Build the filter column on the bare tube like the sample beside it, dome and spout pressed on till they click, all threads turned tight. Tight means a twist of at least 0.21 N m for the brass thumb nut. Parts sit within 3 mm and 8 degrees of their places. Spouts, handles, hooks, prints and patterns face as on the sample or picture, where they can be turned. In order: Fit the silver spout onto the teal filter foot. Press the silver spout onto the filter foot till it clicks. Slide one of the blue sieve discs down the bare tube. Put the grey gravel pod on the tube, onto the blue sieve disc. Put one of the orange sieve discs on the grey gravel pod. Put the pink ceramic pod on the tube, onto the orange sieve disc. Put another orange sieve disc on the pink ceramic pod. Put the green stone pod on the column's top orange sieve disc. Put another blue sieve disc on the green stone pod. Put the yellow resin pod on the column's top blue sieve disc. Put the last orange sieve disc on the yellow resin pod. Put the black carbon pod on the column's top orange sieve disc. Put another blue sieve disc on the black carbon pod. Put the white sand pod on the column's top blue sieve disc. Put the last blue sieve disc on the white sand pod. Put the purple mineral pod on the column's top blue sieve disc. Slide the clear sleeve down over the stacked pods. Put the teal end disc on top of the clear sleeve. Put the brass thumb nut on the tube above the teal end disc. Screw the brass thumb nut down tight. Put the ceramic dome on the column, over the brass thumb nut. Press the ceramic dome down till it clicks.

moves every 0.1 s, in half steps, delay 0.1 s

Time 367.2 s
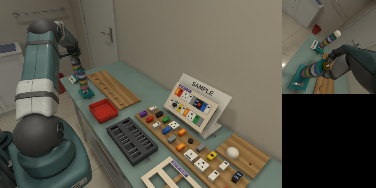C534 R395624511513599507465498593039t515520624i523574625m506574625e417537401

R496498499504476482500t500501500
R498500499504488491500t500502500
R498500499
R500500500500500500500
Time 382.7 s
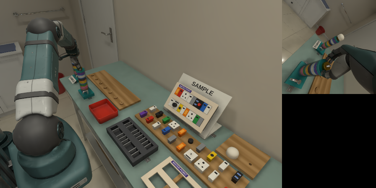C534 R395624510519598510455500590033t515523624i524572626m507571625e416537401

Rt501504499i499497499m500499499
R503502499497502501500t501507497i498497498m500500498
R504502500495510507500t501508497
R506500502493522514500t501511498i499492499m500494499
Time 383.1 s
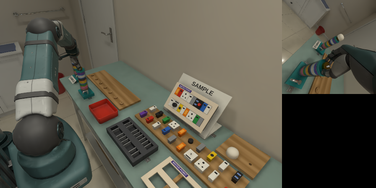C534 R394623510518598509457500590028t515525624i524570626m507567625e416537401

R506500502493528519500t501511498m499493499
R505500504492528521500t501512498i500494499m499493498
R506500502493528519500t501513497m499492497
R506502502495530519500t502515497m500491497
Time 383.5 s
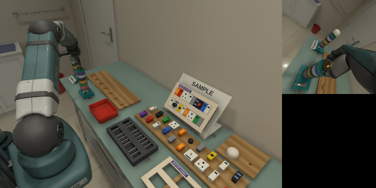C534 R395623510506600502474500597025t513526624i524565625m506567625e417538402

R506500502497530520500t504516496i499497499m500490497
R506500500497530520500t505517495i499496499
R506502500499528521500
R504502500499526519500t506518495i499495499m499489496
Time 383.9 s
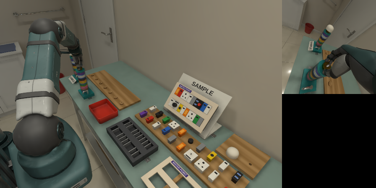C534 R395623511492600499495500600024t512527624i524565625m507567626e418538402

R504502501500518513500t507519495i499494499m499488496
Rt509520494i499493498m499487495
R502502501
Rt510522494m499487495
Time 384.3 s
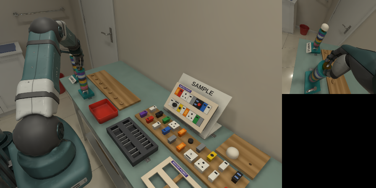C534 R395623511484599501505500600023t510527624i524564625m507567625e418537401

Rt508518495i499495498m499490496
Rt503506499i499498500m500496499
Rt500499500i500501500m500501500
Rt500497500i500503500m500503500
Rt500495500i500505500m500505500
Rt503493500i500509500m500508500
Rt504495500i499507500m500508500
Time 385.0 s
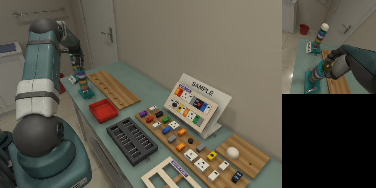C534 R395624511484599501505500600031t510523624i525568625m507570625e418537401

Rt504498500i499504500m500507501
R500500500
Rt502500500
Rm500498500
Rm500497500
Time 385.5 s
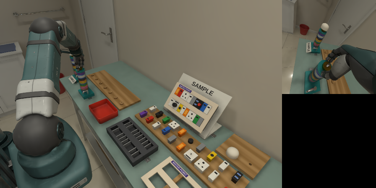C534 R395624511484599501505500600041t515519624i524574625m507576626e418537401

Rm500497500
hold
R500498500t500493500i500507500m500505499
R500486500t500486500i500514500m500515499
R503474497m500514499
R526468482500504500500m500507500
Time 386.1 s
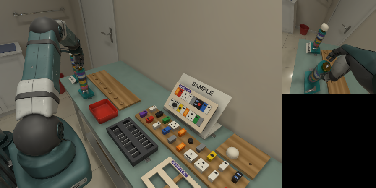C534 R395622511484599501505500600059t515511624i524584625m507585625e418537401

R551470466500508500500
R577478450500510500500
R593488441500512500500
R600496437500514500500
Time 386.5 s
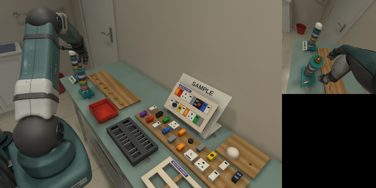C534 R407617503484599502511500599068t515505624i524588625m507589625e422528395

R600500437498514499500
R600504437498516499500
R601508435499516497500
R601508435499516497500
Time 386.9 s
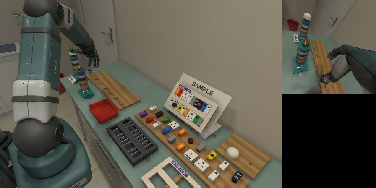C534 R427617490485599504522500598068t515505624i524588625m507588625e430518386

R603508436499516497500
R602510438499518497500
R601512435498518499500
R601512435498518499500
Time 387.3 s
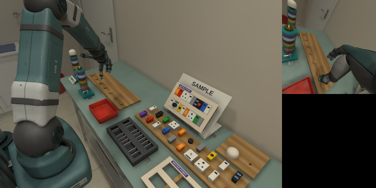C534 R447619476487599505534499594068t515505624i524588625m507588625e436513378

R603512436499520497500
R603514436499520497500
R603514436499520497500
R602514433497520497500
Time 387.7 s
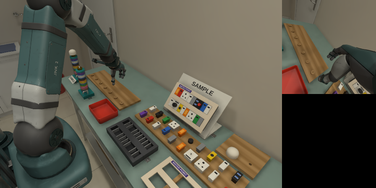C534 R467622463489599507547499588068t515505624i524588625m507588625e442510372

R602514433497522497500
R602516433498522499500
R602516433499522497500
R602516433499522497500
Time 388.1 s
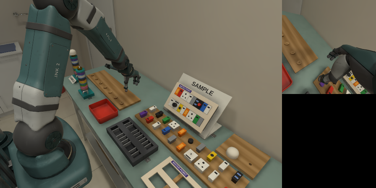C534 R489625448491599507562500579068t515505624i524588625m507588625e450509367

R604516434499522497500
R602518433496522499500
R602518433496522499500
R602518433499522497500
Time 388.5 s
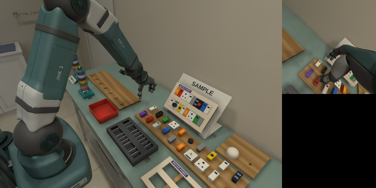C534 R507628436493600507572500569068t515505624i524588625m507588625e455510365

R602518433499522497500
R602518433499522497500
R602520433498522499500
R602520433498520499500
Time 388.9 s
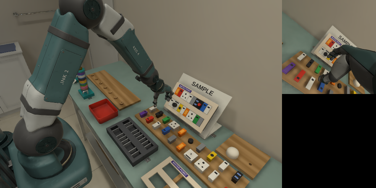C534 R527632423495600507582500557068t515505624i524588625m507588625e464512363

R602520433499520497500
R600520433499520497500
R600522433499518497500
R599522435498518499500
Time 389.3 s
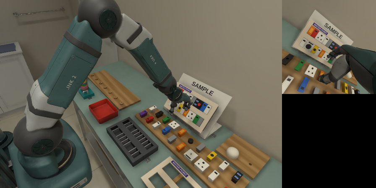C534 R547636410497600507590500544068t515505624i524588625m507588625e474517360

R599524435498518499500
R599524435499516497500
R597524434499516497500
R599524435498516499500
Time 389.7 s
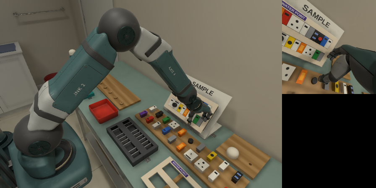C534 R567642397498600506594500533068t515505624i524588625m507588625e485524357

R599528435498516499500
R598530436499514497500
R596532438499514497500
R593536441501514498500
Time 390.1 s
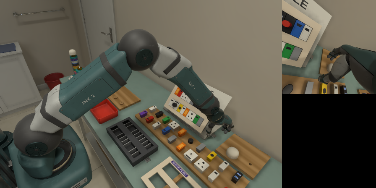C534 R587647384498600505597500523068t515505624i524588625m507588625e496535352

R587540445501512498500
R567540459501508498500
R541534475501506498500
R519520488
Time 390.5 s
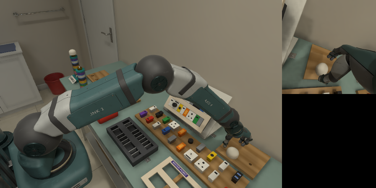C534 R603655374499600505599500515068t515505624i524588625m507588625e506549348

hold
hold
hold
R500510500
R500524500
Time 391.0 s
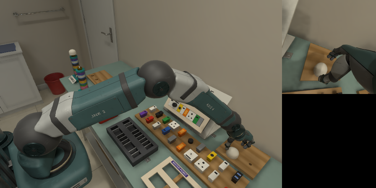C534 R605657373499600505599500514068t515505624i524588625m507588625e507553347

R500538500
R500546500t500502500i500499500
R498540499t500507500i500497500m500498500
R498526499t500503500m500497500
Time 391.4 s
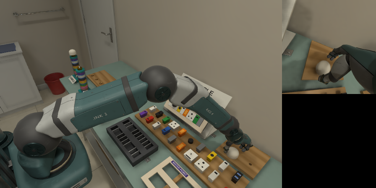C534 R605664373499600505599500514067t515506624i524588625m507588625e509558348

R500510500t500505500i500497500
R500504500t500499500i500499500
hold
Rt500505500i500495500m500494500
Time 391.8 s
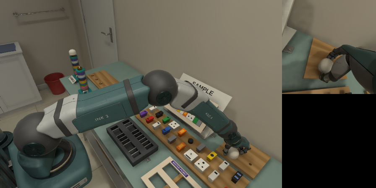C534 R604668373500600505599500514060t515510624i524585625m507586625e509560348

Rm500489500
Ri500495500
Rt500504500i500495500m500495500
Rt500499500i500495500m500501500
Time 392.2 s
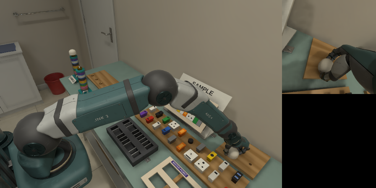C534 R604668373500600505599500514049t515514624i524579625m507577625e509560348

Rt500501500i501500500m500499500
Rt500505500i500499500m500497499
Rt501511499i500497500m500494499
Rt501512499i499495500
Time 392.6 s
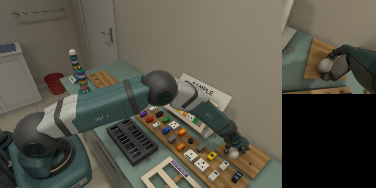C534 R604668373500600505599500514048t515514624i524578625m507577625e509560348

Rm499494499
Rt500512499i499494499m499492499
hold
hold
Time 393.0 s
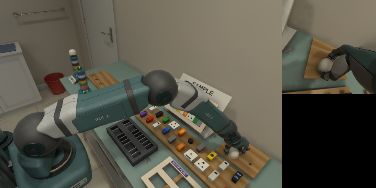C534 R604668373500600505599500514046t515515624i524577625m506576626e509560348

R500492500
R497482501
R481464512500496500500
R459448523500494500500
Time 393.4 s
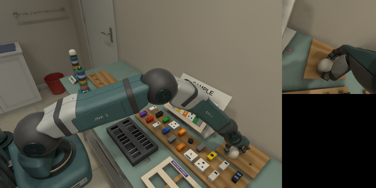C534 R604665373499600505599500514046t515515625i523576625m506575626e509559348

R435442536500492500500
R419448545499490502500
R410456552499488502500
R409460556499486502500
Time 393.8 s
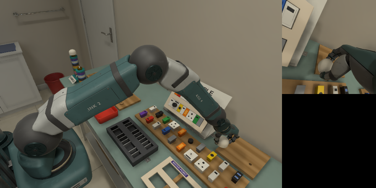C534 R590654381499600505598500521046t515515625i523576625m506575626e502544350

R406464557500484500500
R405466559500484500500t499513498m500494498
R405468559499484502500
R405470559499484502500
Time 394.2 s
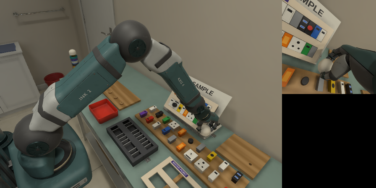C534 R571647392499600505595499531046t515515624i523576625m506576626e492531355

R405472559499482502500
R405472560499482502500
R404474562499482502500
R404474562499480502500
